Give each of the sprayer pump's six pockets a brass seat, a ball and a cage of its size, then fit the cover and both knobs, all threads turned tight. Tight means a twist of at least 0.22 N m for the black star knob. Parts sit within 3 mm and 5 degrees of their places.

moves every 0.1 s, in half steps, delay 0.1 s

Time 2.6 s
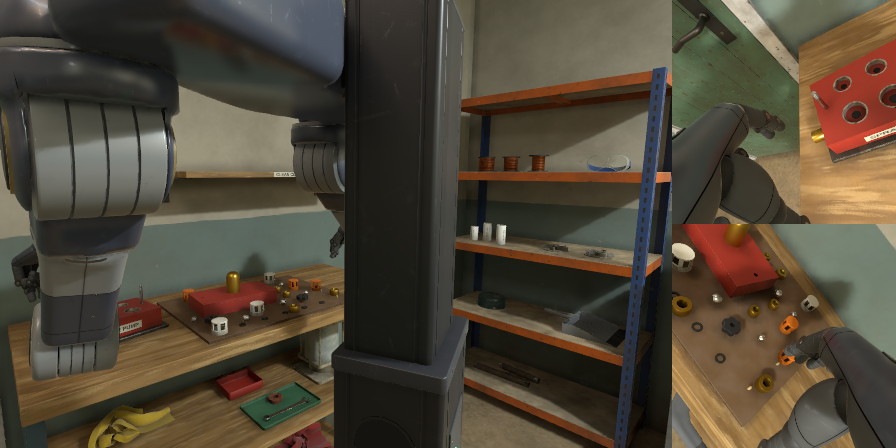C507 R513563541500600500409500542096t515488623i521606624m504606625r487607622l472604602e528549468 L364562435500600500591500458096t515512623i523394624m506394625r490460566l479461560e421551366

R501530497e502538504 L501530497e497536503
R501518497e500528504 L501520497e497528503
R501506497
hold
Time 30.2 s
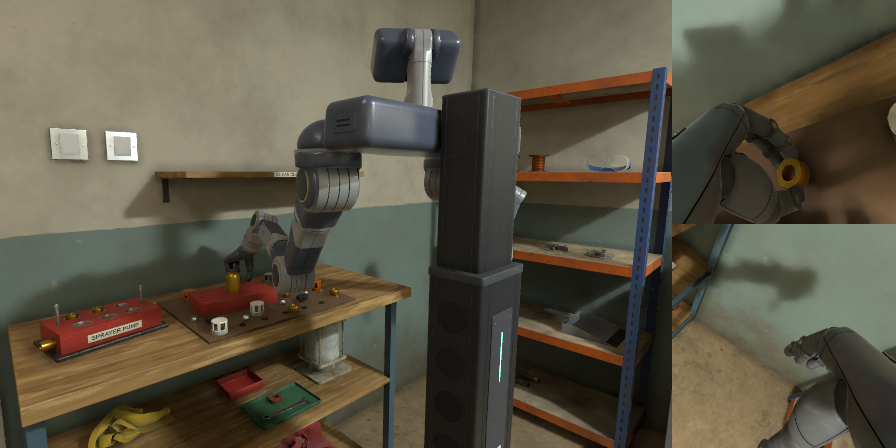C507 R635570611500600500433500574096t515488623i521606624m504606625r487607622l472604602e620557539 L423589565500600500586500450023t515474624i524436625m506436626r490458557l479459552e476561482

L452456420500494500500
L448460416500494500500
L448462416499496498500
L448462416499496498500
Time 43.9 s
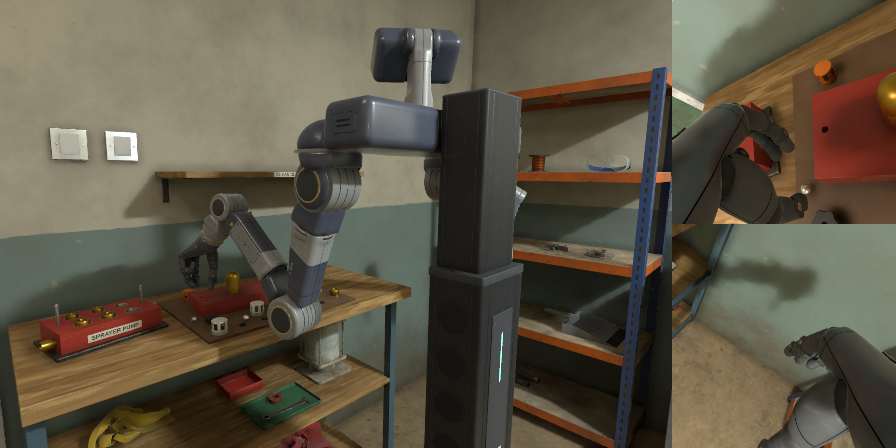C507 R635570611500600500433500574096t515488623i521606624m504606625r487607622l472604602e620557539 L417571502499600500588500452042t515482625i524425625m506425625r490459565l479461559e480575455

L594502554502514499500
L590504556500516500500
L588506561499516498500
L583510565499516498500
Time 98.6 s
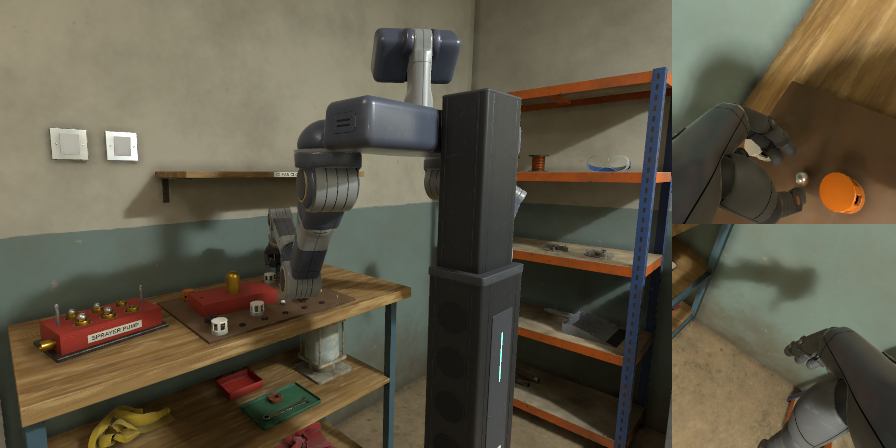C507 R635570611500600500433500574096t515488623i521606624m504606625r487607622l472604602e620557539 L455586575500600500526500403031t515476625i524431625m506430625r490459566l479461560e480563481

hold
hold
L498498496
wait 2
L499498498
hold
L501506497t500494500i499505500m500504500
L500524496
L500532496t500494500i500506500m500504500
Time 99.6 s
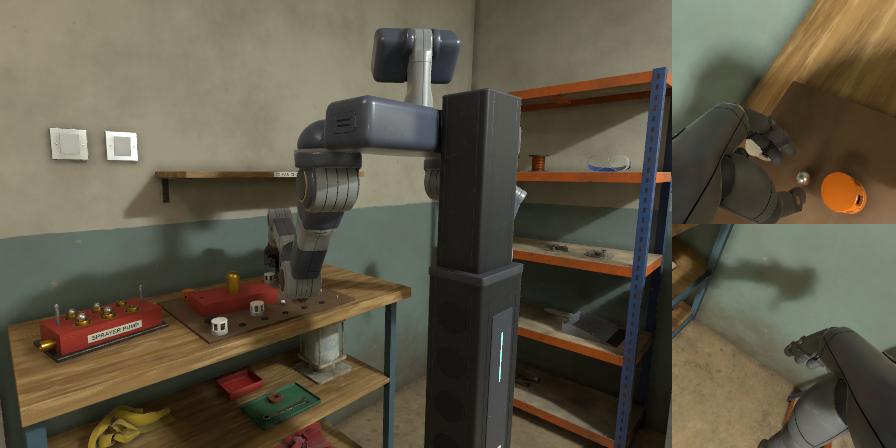C507 R635570611500600500433500574096t515488623i521606624m504606625r487607622l472604602e620557539 L455587575500600500526500403029t515475625i524432626m506431625r490459566l479461560e480564480

L500528496t500495500i500505500m500505500
L501518497t500495500i500505500
Lt500495500i500506500m500505500
Lt500495500i500506500m500505500
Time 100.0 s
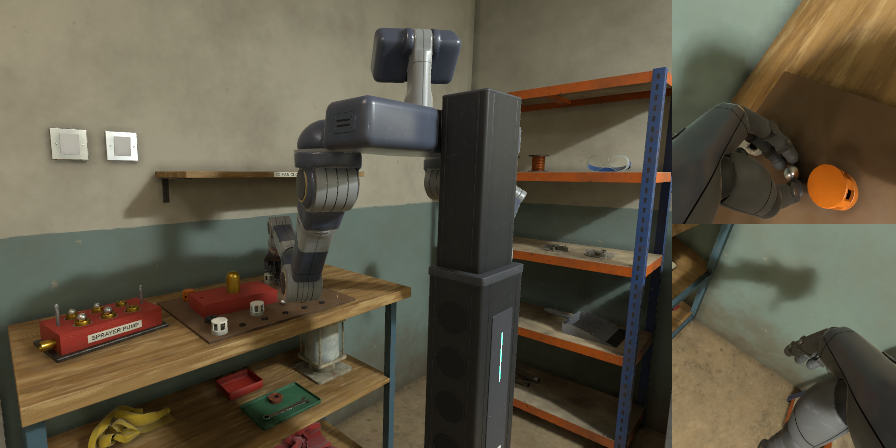C507 R635570611500600500433500574096t515488623i521606624m504606625r487607622l472604602e620557539 L455593575500600500526500403015t515468625i524439626m506437625r490459566l479461560e481565479

Li500502499m500505500
Lt500499499i500500499m500505500
Lt501494498i499504499m500501499l500500499
Lt501490497i499506499m500501498r500500498l500500498
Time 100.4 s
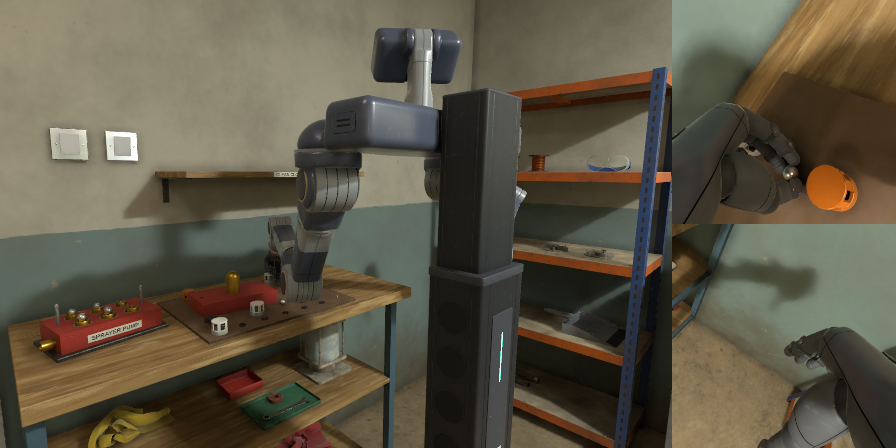C507 R635570611500600500433500574096t515488623i521606624m504606625r487607622l472604602e620557539 L455593575500600500526500403010t515467625i524441625m506442626r490459566l479461560e481565479

Lt500491498m500501499r500500497l501500497
Lt500492498m500502499r500500497
L492488492t501493498r500500497l501500497
L482468482500496500500r500500497l500499498
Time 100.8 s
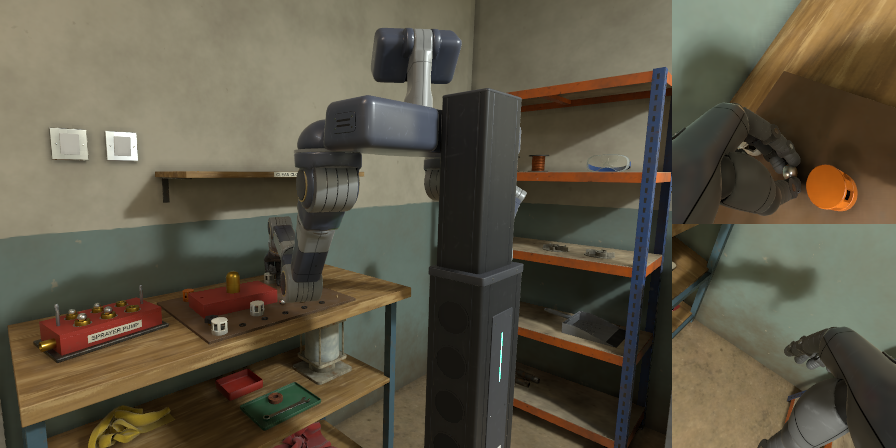C507 R635570611500600500433500574096t515488623i521606624m504606625r487607622l472604602e620557539 L455593575500600500526500403009t514465625i524442626m506441625r490460563l479461557e481565479

L465452467501492502500
L444448449500486500500m500503499r500499498l500499499
L431450438500484500500l500499499
L427454433500482500500t502492498l500499499
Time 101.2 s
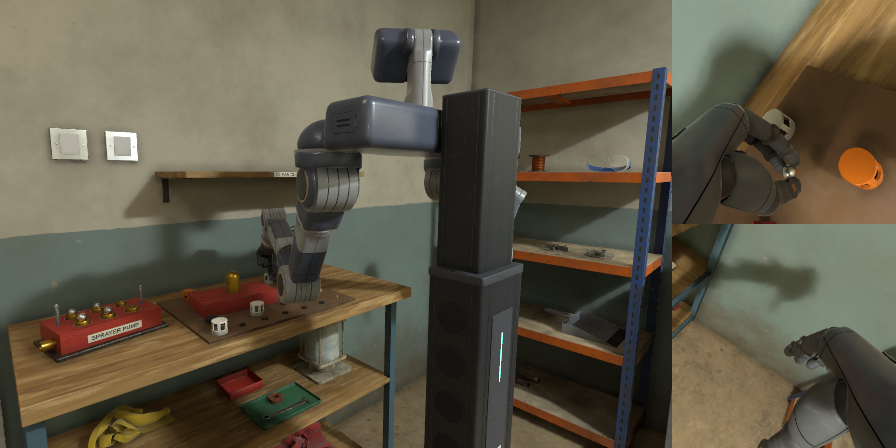C507 R635570611500600500433500574096t515488623i521606624m504606625r487607622l472604602e620557539 L448584569500600500532500405009t514465625i524442626m506441625r490459560l479460555e479565477

L426458431500482500500m500504498r500499498l500499499
L426460431500482500500t502491497i499506498l500500499
L427460433500482500500l500500499
L424462432500482500500e478490500
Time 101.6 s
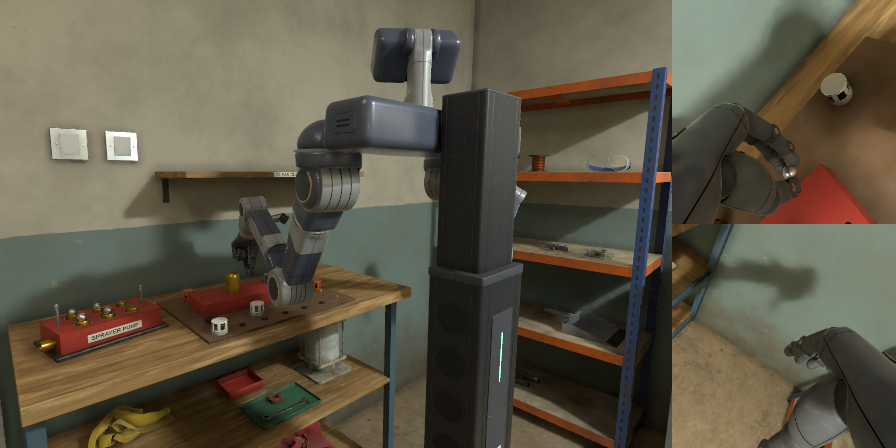C507 R635570611500600500433500574096t515488623i521606624m504606625r487607622l472604602e620557539 L432575554500600500544501410009t515465625i524442626m507441625r490458558l478459553e475566474

L421466431500482500500
L423468430500482500500
L423472428498482501500
L421476429498482501500
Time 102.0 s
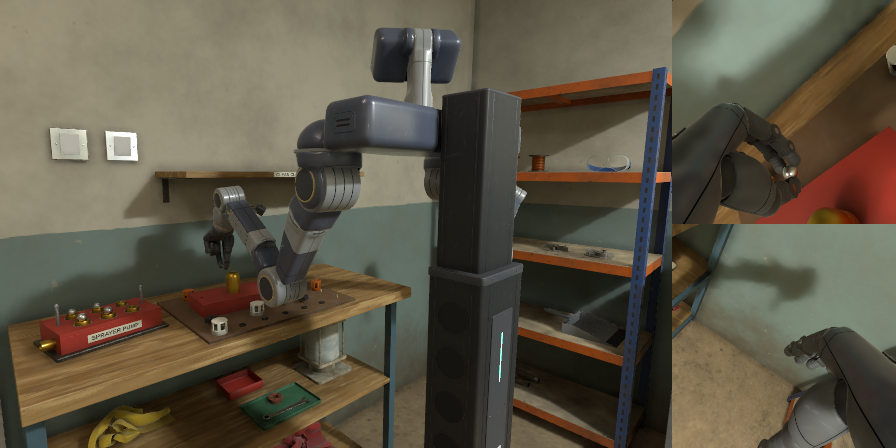C507 R635570611500600500433500574096t515488623i521606624m504606625r487607622l472604602e620557539 L415568540500600501556501417009t515465624i525443626m507441625r490458558l478459553e469564473

L421480429500482500500
L420484427500482500500
L420490427500482500500
L420492427500482500500
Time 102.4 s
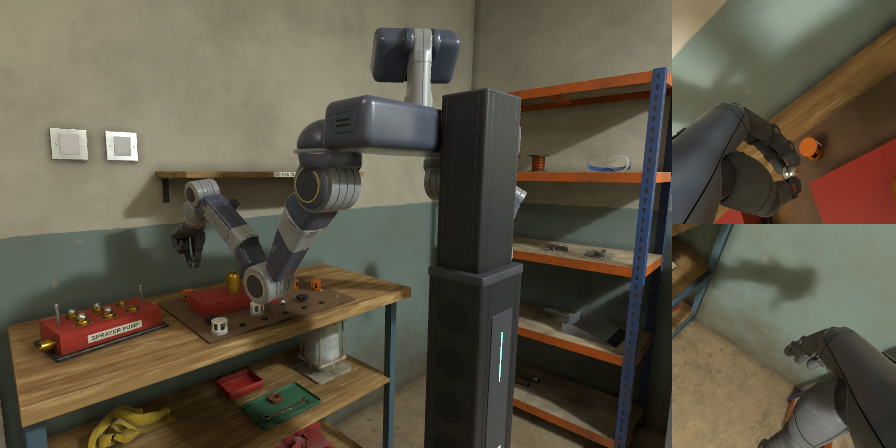C507 R635570611500600500433500574096t515488623i521606624m504606625r487607622l472604602e620557539 L398563525500600500567500426009t515465624i525443626m507441625r490458558l478459553e462561471

L420496427500482500500
L420498427500482500500
L420504427501482502500
L421512429501482502500
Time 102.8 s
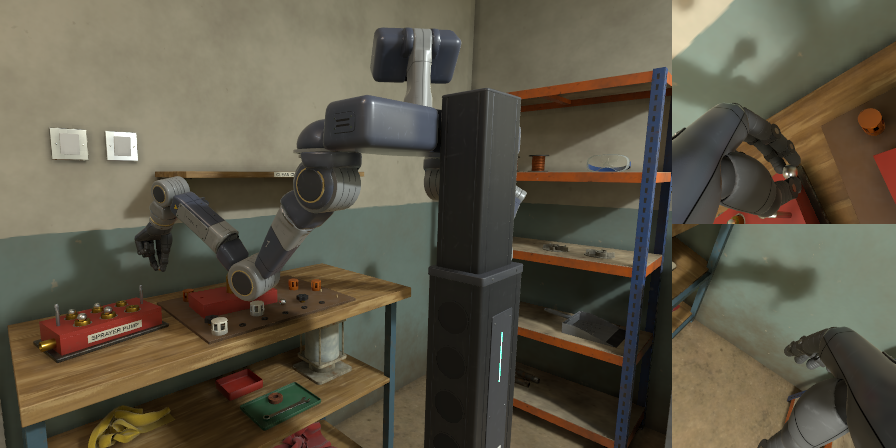C507 R635570611500600500433500574096t515488623i521606624m504606625r487607622l472604602e620557539 L380562509501600500576500435009t515465624i525443626m507441625r490458558l478459553e454558468

L430530436500484500500
L446556449498488501500
L465564467499492503500
L485556485
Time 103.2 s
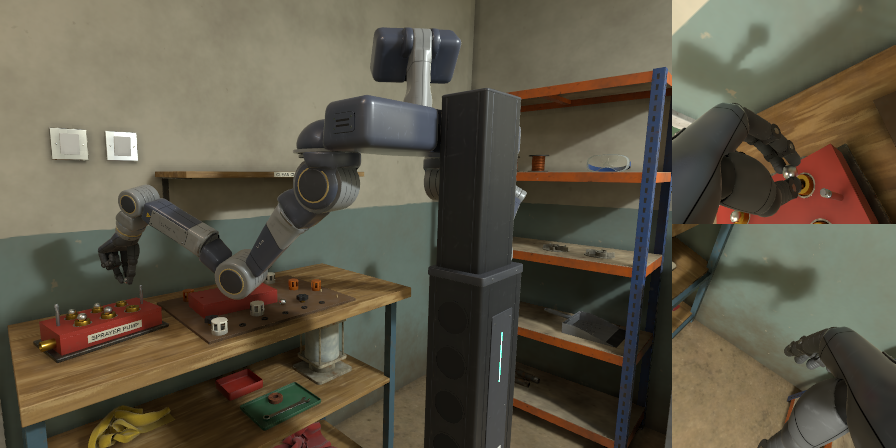C507 R635570611500600500433500574096t515488623i521606624m504606625r487607622l472604602e620557539 L365569496500600500583500445009t515465624i525443626m507441625r490458558l478459553e450556463

L497536493
L501514497
hold
Lt503491498r500499499l501500499
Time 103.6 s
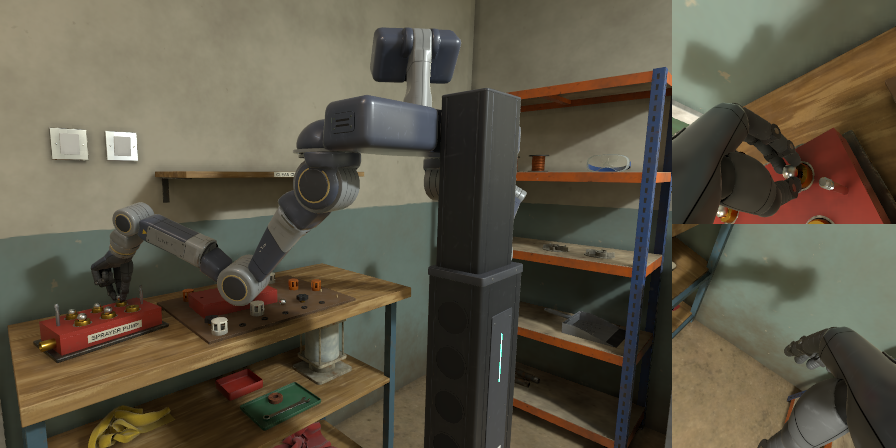C507 R635570611500600500433500574096t515488623i521606624m504606625r487607622l472604602e620557539 L363578494500600500584500446009t515465624i525443626m507441625r490458558l478459553e451558461

hold
hold
hold
hold
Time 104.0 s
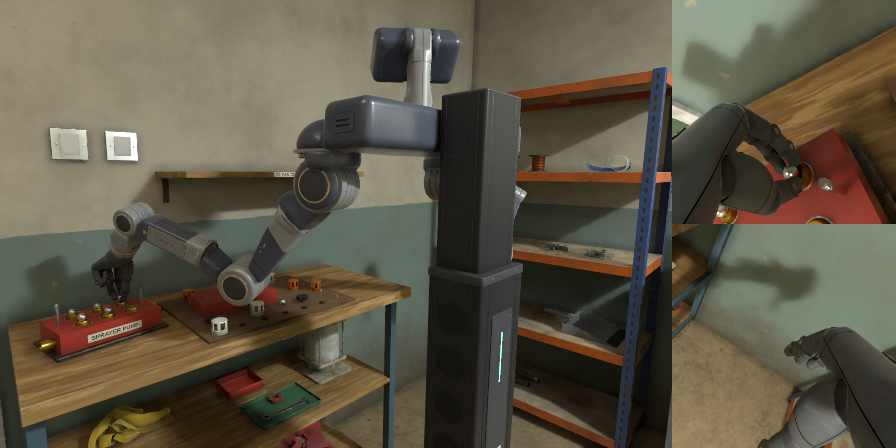C507 R635570611500600500433500574096t515488623i521606624m504606625r487607622l472604602e620557539 L363578494499600500584500446009t516465625i525443626m507442625r490457557l479459552e451558461

L502500499
hold
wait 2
L500500496
L500504496
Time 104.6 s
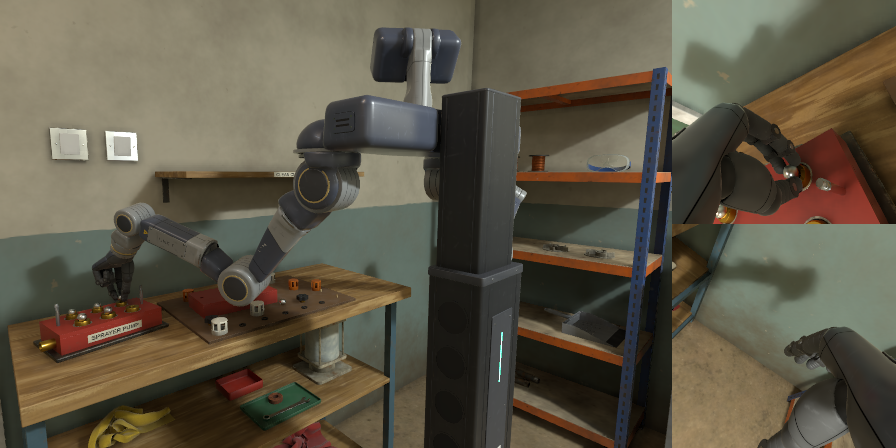C507 R635570611500600500433500574096t515488623i521606624m504606625r487607622l472604602e620557539 L363578495499600500584500446009t516465625i525443626m507442625r490457557l479459552e452558462

L500506496
L501504497
hold
hold
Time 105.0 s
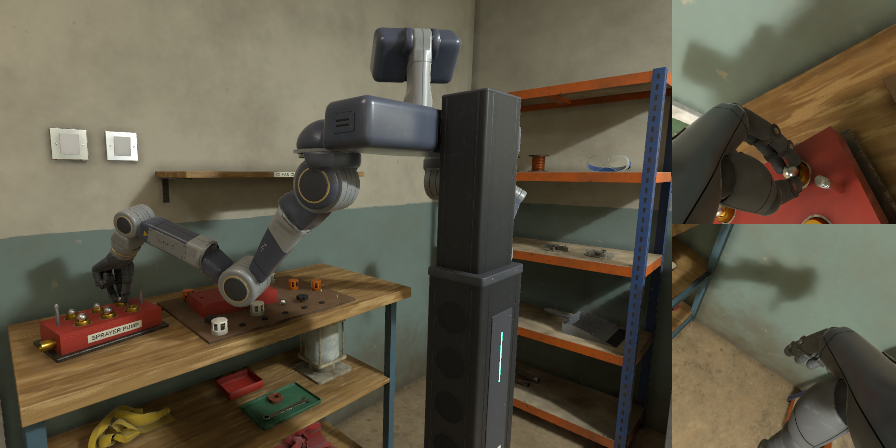C507 R635570611500600500433500574096t515488623i521606624m504606625r487607622l472604602e620557539 L363579494499600500584500446009t516465625i525443626m507442625r490457557l479459552e452559461

L499500498502502499500t501493498i499505498m500502499
L499500498502506499500t500498500i500502500m500501500
L501498497500508500500t500501500i500499500m500499500
L501498497500508500500t500502500i500498500m500498500
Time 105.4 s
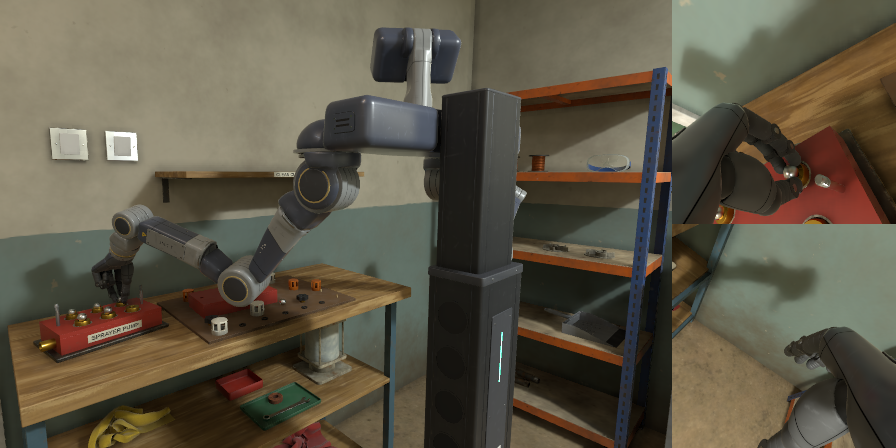C507 R635570611500600500433500574096t515488623i521606624m504606625r487607622l472604602e620557539 L363579494500600500583500444010t515466625i525442626m507441625r490457557l479459552e452559461

L499498498500506500500t500503500i500496500m500496500
L501492497500506500500t500504500i500495500m500495500
L504470498500506500500t500510499i499488499m500488500r500501502l500501503
L511448500500504500500t500509499m500491500r500503504
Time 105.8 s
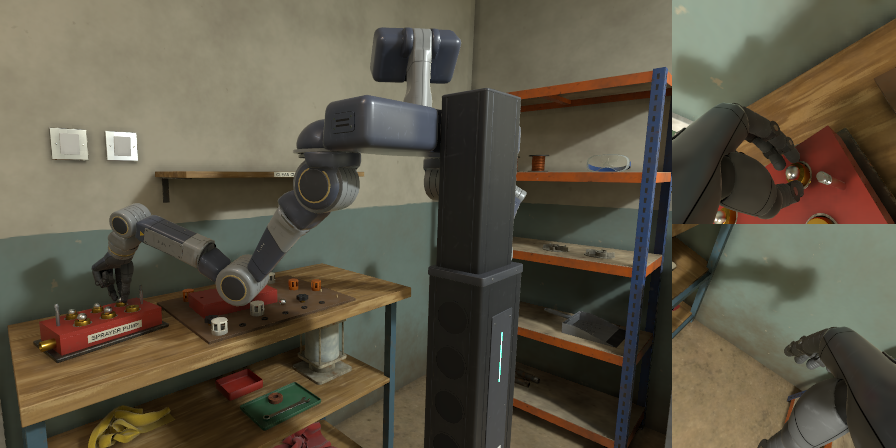C507 R635570611500600500433500574096t515488623i521606624m504606625r487607622l472604602e620557539 L363578494500600500580500439019t515470625i525437626m507436625r490457557l479459552e451558461

L532434504500510500500r500503504
L554434510500520500500r500502504l500500502
L578456515500528500500r500500502
L595484519501532497500r500500502l500500502
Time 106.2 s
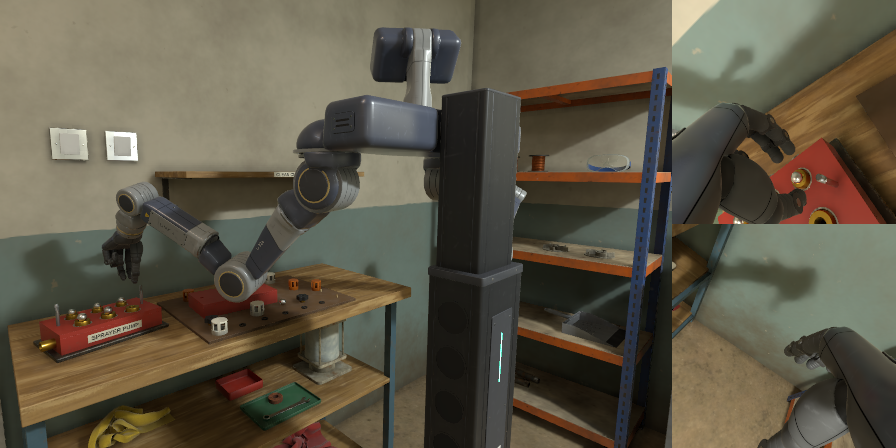C507 R635570611500600500433500574096t515488623i521606624m504606625r487607622l472604602e620557539 L371564496499600500573501431035t515478624i524428625m507429625r490461562l478460556e450556462

L600504521501534497500r500500502
L601514523499536498500l500500502
L602516521499536498500r500500502
L602516521499536498500
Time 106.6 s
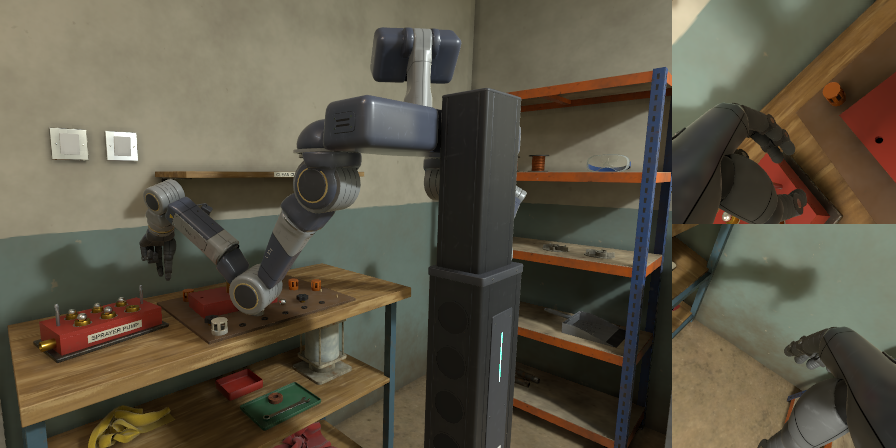C507 R635570611500600500433500574096t515488623i521606624m504606625r487607622l472604602e620557539 L393565501499600500553500415035t515478624i524428625m507429625r490461565l478460558e458563461

L602516521502536499500r500499501l501501502
L600516521501536497500
L601516523499536498500
L599516524499536498500
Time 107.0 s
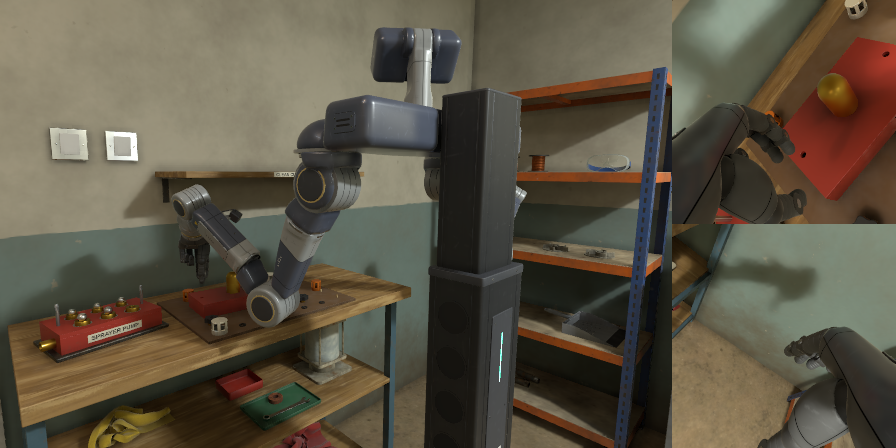C507 R635570611500600500433500574096t515488623i521606624m504606625r487607622l472604602e620557539 L415568506499600500529500404035t515478624i524428625m507429625r490460566l479461560e468570459

L600516526499536498500
L598516527501536497500
L595516530502536499500
L593516535500536500500
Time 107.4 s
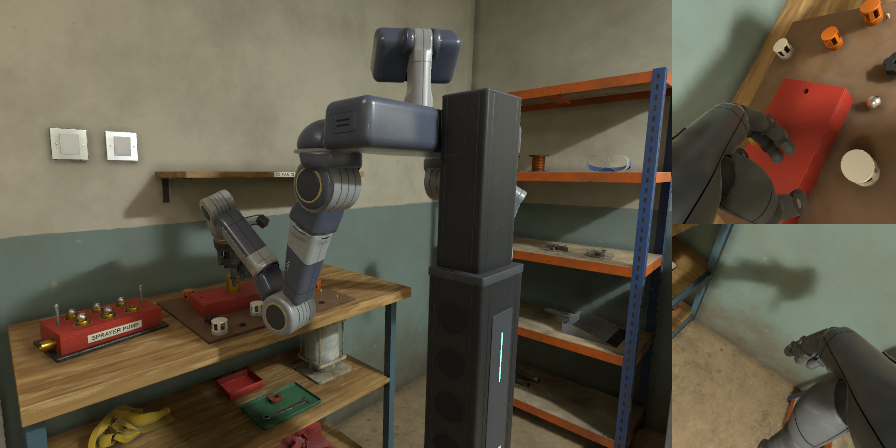C507 R635570611500600500433500574096t515488623i521606624m504606625r487607622l472604602e620557539 L436572512500600500502500400035t515478624i524428625m507429625r490460566l479461560e476574456

L589516543499536498500
L583516550501536497500
L573530552502532499500
L561542548500528500500
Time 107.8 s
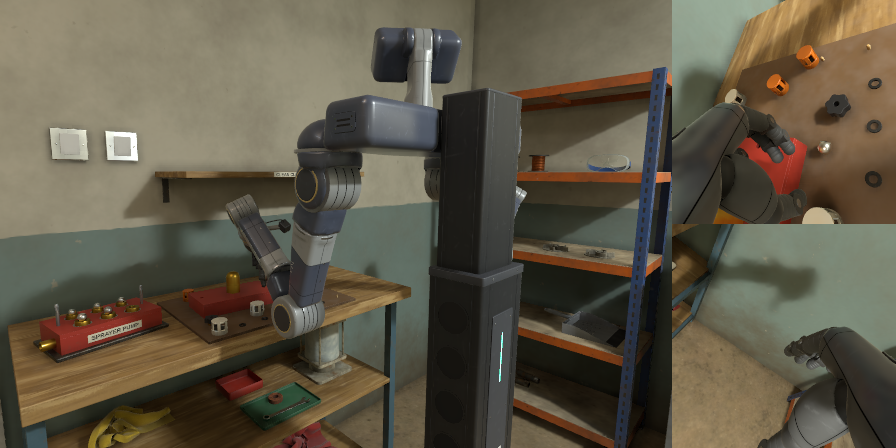C507 R635570611500600500433500574096t515488623i521606624m504606625r487607622l472604602e620557539 L455576523500600500475500403035t515478624i524428625m507429625r490460566l479461560e481576456

L538546530500518500500
L516542513502508499500
L505526502
hold
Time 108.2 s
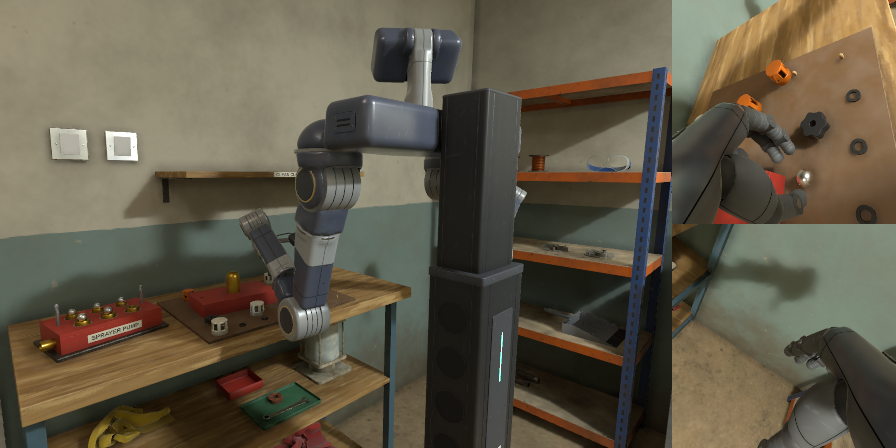C507 R635570611500600500433500574096t515488623i521606624m504606625r487607622l472604602e620557539 L463585529500600500464500407035t515478624i524428625m507429625r490460566l479461560e485577454

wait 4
L498498496
hold
hold
hold
L498518496t500496500i500504500m500504500
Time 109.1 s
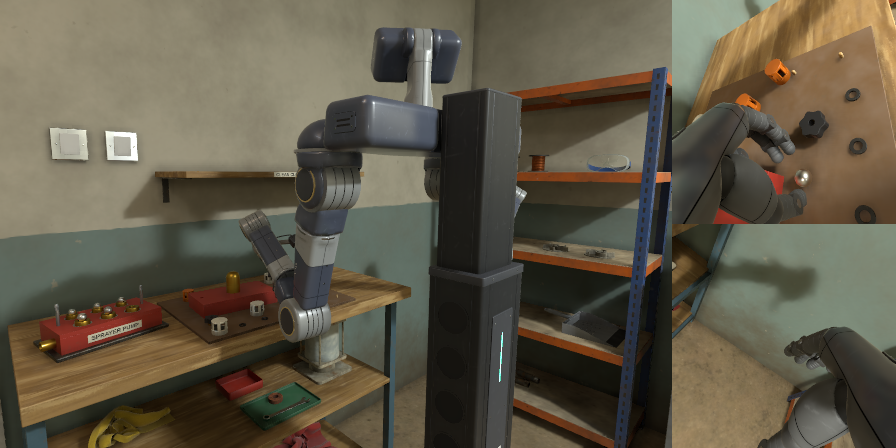C507 R635570611500600500433500574096t515488623i521606624m504606625r487607622l472604602e620557539 L463585529500600500464500407035t515478624i524428625m507429625r490460566l479461560e485577453

L498534496
L499534498t500496500i500504500m500504500
L501524497t500496500i500504500m500504500
L501512497i500504500m500504500
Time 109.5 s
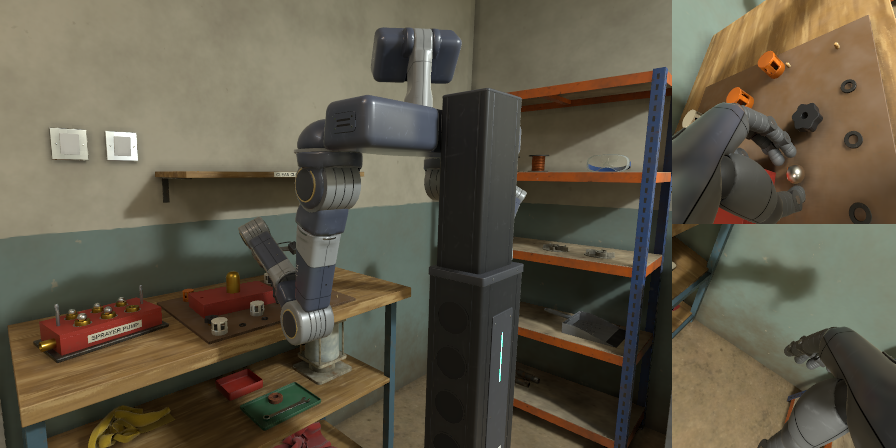C507 R635570611500600500433500574096t515488623i521606624m504606625r487607622l472604602e620557539 L462591529500600500464500407028t515475624i524432625m507432625r490460566l479461560e487578451

Lt500497500i500504500m500504500
Lt500497500i500504500m500504500
Lt500496500i500504500m500504500
Li500504500m500504500
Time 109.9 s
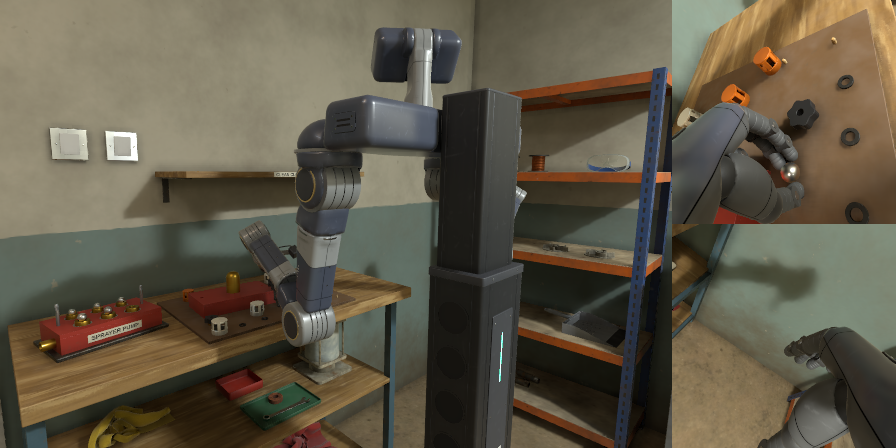C507 R635570611500600500433500574096t515488623i521606624m504606625r487607622l472604602e620557539 L462593529500600500464500407019t515471624i524437625m507437625r490460566l479461560e487578450

Lt500499500i500504500m500505500
Lt500498500i499500500m500501500
Lt500493498i499501499m499501499r500500498l500500498
L498496496t500491498i499501499r500500497
